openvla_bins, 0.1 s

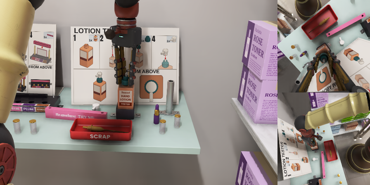R -44 -48 1015, -2 93 38, -82 -23 52, 30. Camera 487, 2 -92 -38

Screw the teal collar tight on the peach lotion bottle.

128 128 128 128 166 144 0
